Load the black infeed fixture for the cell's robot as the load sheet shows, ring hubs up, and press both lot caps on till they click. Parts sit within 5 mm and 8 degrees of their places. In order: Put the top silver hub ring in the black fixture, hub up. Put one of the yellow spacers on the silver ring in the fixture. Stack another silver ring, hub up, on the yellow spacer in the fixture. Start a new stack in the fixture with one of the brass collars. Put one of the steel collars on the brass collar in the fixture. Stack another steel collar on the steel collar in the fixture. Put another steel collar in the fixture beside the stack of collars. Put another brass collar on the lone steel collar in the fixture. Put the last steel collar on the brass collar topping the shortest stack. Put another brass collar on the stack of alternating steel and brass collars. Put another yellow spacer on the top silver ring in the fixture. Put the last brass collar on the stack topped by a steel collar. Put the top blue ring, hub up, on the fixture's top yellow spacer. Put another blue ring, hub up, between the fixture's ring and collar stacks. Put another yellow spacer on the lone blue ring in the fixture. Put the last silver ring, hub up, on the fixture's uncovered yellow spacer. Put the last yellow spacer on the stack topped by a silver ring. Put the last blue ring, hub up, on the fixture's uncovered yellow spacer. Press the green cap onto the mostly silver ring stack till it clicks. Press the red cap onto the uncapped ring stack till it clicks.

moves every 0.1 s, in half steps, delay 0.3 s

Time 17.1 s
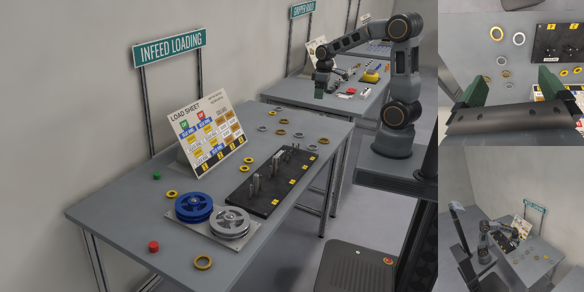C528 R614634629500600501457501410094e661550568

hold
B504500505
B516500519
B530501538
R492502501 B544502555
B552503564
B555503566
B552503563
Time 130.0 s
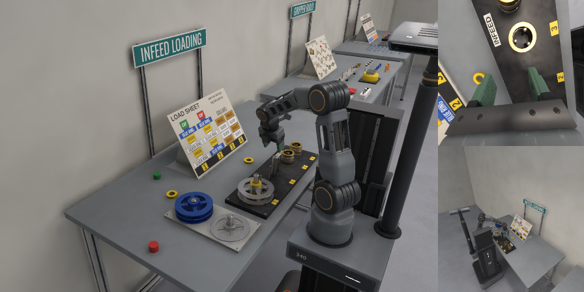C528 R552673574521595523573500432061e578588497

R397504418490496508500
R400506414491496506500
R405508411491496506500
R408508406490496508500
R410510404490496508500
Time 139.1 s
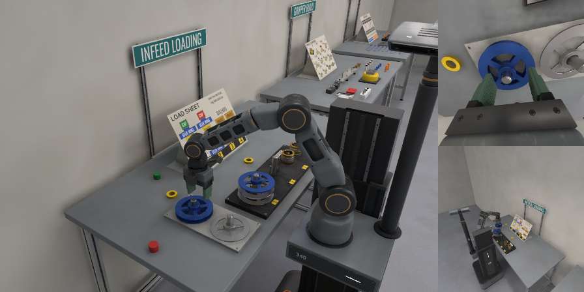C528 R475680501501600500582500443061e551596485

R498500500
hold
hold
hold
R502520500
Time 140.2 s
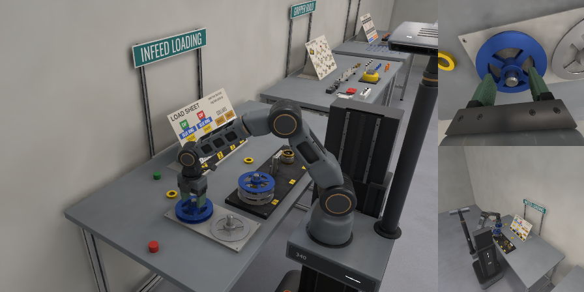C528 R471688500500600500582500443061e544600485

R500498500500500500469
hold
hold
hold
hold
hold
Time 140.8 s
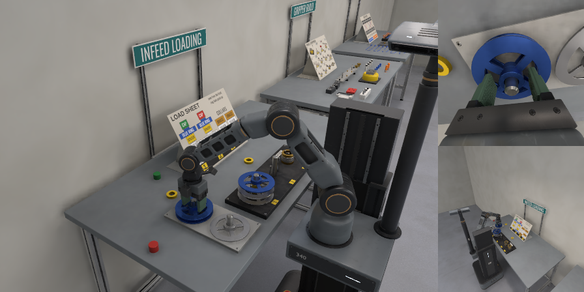C528 R471691500500600500582500443061e543601486

hold
hold
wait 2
R500466500
R500428500
R502388502
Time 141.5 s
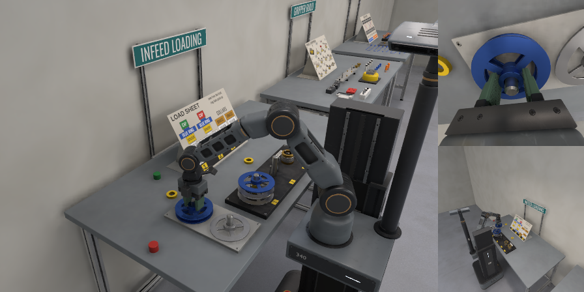C528 R471691500500600500582500443042e543601486

R511370508
R533374522
R558392537
R586438554
R603480568
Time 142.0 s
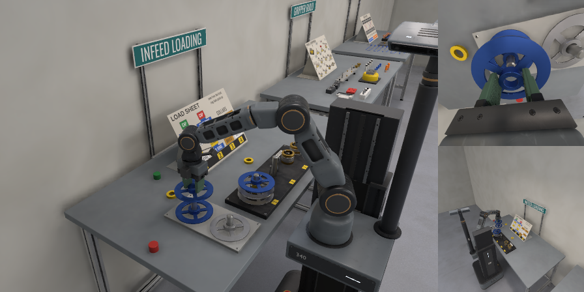C528 R473668501500600500582500443042e550596485

R614506574
R615512572
R615512572
R614512574
R614512574
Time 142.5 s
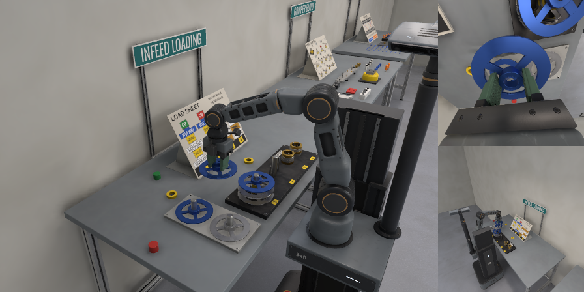C528 R497659516500600500582500443042e570588485

R614512574
R616512574500502500500
R613512572
R602510564
R586508554
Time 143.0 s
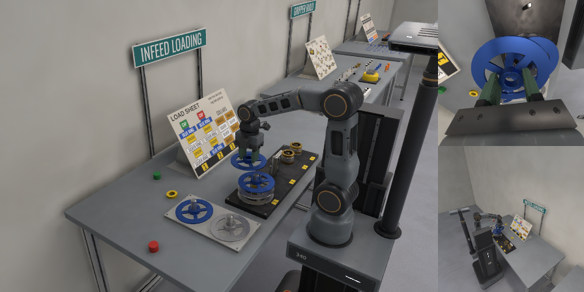C528 R526663535500600500582500442042e584585482

R563506542
R542504526
R520502512
hold
R500498502
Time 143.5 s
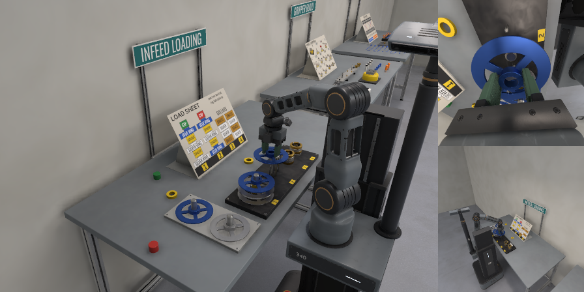C528 R548666549500600500581500442042e587585481

hold
R500496500
hold
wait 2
R512500512
R520506524
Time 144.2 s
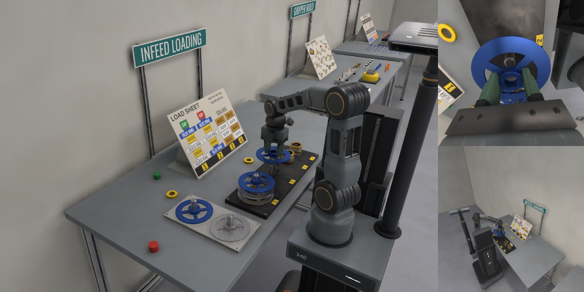C528 R550666550500600500581500442042e587585482

R518514522
R508522510
R502532502
R500540500
R500550500
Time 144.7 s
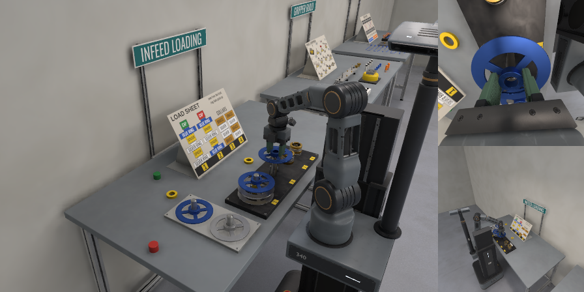C528 R553669554500600500581500442042e586585484

R500556498
R500554498
R500544498
R500524498
hold
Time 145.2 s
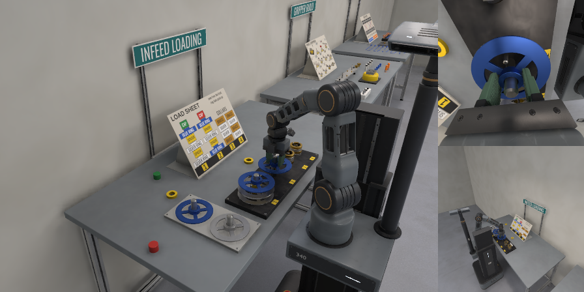C528 R553682554500600500581500442042e584586490

hold
hold
hold
R500500500500500500512
hold
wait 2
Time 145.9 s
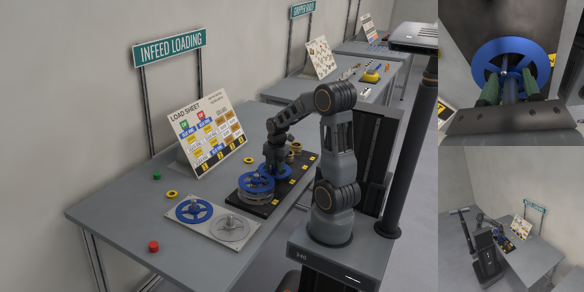C528 R553687554500600500581500442042e582587493

hold
hold
R500500500
hold
hold
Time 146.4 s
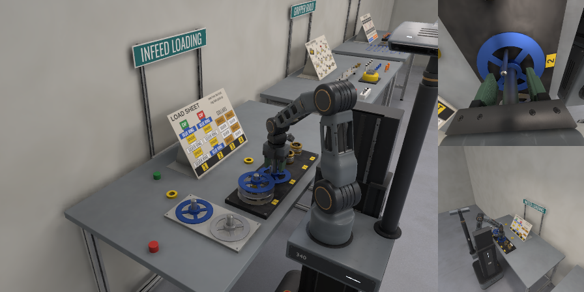C528 R553687554500600500581500442054e582587493

R500470500
R499434504500500500507
R494402509
R486398520
R469436547
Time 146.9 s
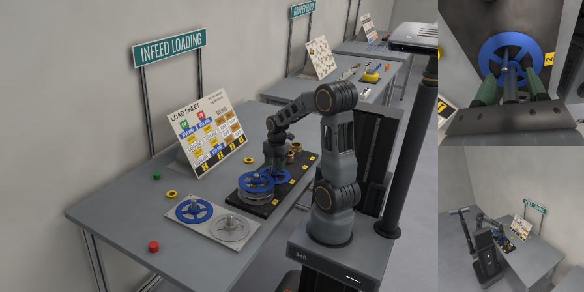C528 R553683554500600500581500442054e582587492

R452490574
R441540587498498500500
R441564587500498500500
R444574583
R446576582
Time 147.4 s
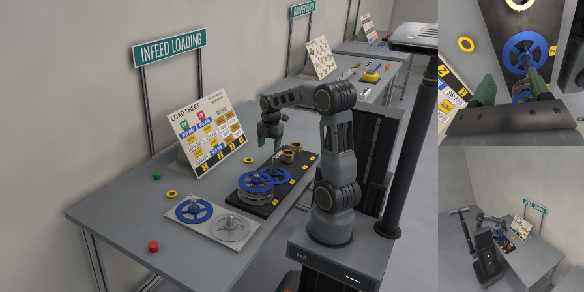C528 R545668565500600500581500442061e582587493

R454568571
R460558560
R472542542
R483528527
R492514513
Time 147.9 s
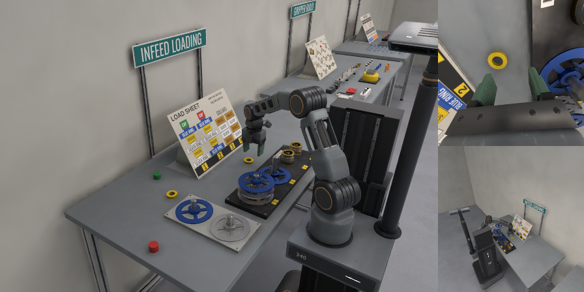C528 R532685586500600499582499443061e568599517

hold
hold
R500500500
hold
hold
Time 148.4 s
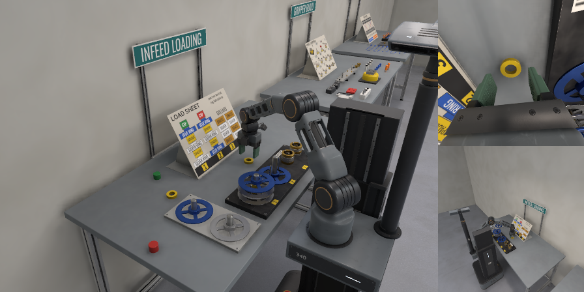C528 R529690590500600500582500443061e565605523

hold
R500518500
R500536500
R500546500
R500542500
R500526500
R500510500
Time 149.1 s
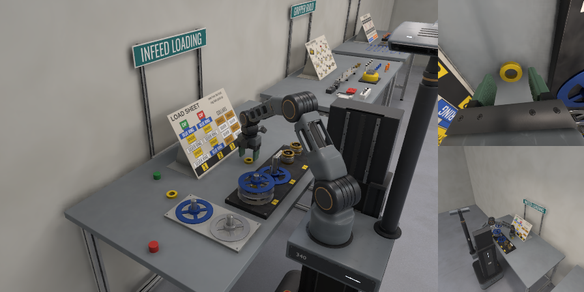C528 R529695591500600500582500443061e564607524

hold
R500500500500498500469
hold
R500500500500500500500
hold
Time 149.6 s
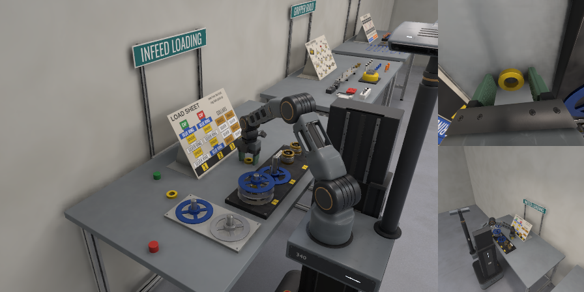C528 R529700591500600500582500443061e563609526

hold
hold
hold
hold
R500466498
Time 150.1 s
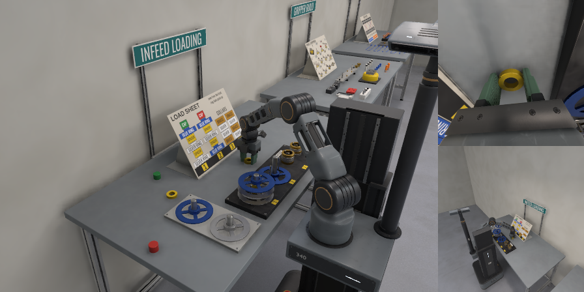C528 R529700591500600500582500443042e563609526

R505434493
R517408473
R531404451
R545408431
R554422416
R560438405
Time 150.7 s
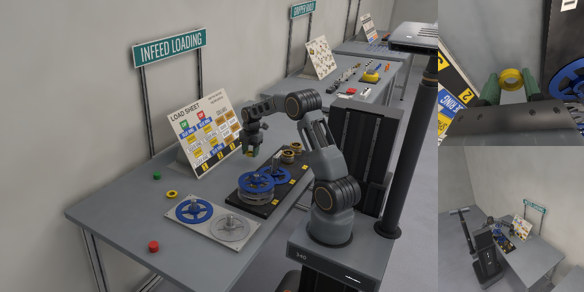C528 R531686587500600500582500443042e566603521

R563452402
R557470411
R549482424
R534492445
R523498462
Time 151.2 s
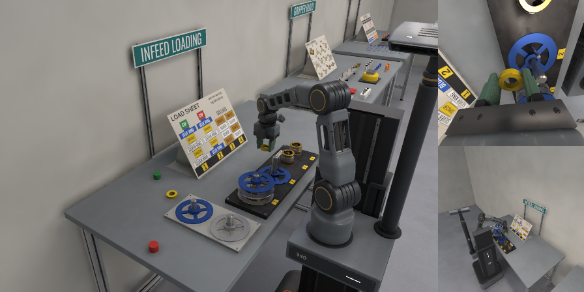C528 R546669564500600501582501443042e579588497

R511500482
hold
hold
hold
hold
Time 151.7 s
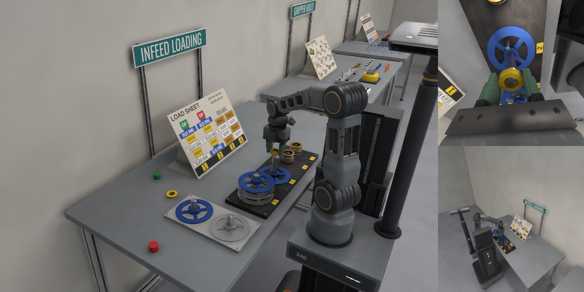C528 R552668553500600500582500443042e586585484

R504514501
R506526501
R504534501
R500538500
R500550500
R500558500
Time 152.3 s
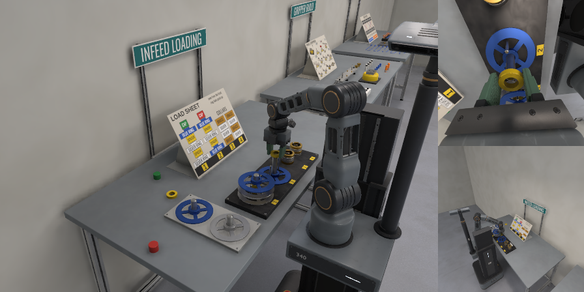C528 R553671554500600500582500443042e586585485

R502558498
R502548500
R500530500
hold
hold
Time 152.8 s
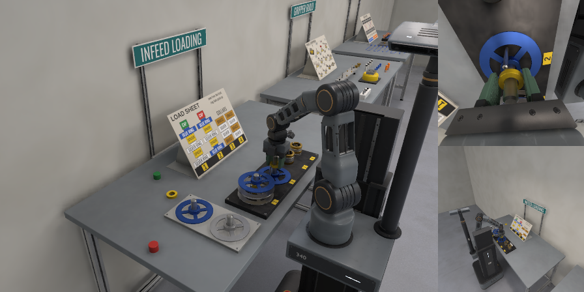C528 R553684554500600500582500443042e583586491

hold
R500500500
R500500500500500500512
hold
hold
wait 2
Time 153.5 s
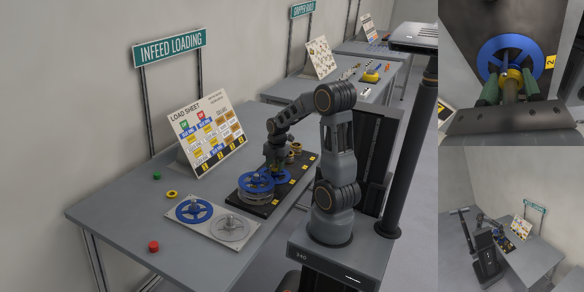C528 R553687554500600500582500443042e582587493

hold
R497468495
R490438486500500500507
R470432454
R449448423
R435468403
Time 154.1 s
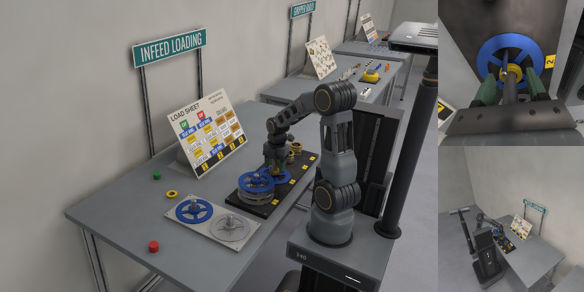C528 R553685554500600500582500443054e582587492

R432486394
R429498389
R427504389
R429510391
R429514391
